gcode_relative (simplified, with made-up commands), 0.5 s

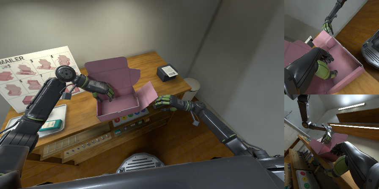R 402 -157 833, 23 80 -55, 14 53 84, 61, tips 15 9 124, 21 85 125, 4 85 125, -12 86 122, -28 88 109. L 446 156 898, 1 -2 -100, -3 100 -2, 35, tips 15 -22 125, 21 -71 126, 4 -72 125, -12 -72 121, -27 -74 109. Base. Head -7 52. Camera 97 -10 1361, 62 -7 -78, -12 -99 0

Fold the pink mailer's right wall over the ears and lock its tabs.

T1 G91 G1 X-0.2 Y0.0 Z0.1 A0.0 B0.0 C0.0 S61.7
T2 G91 G1 X2.1 Y-10.8 Z-66.7 A1.4 B0.2 C0.8 S34.2
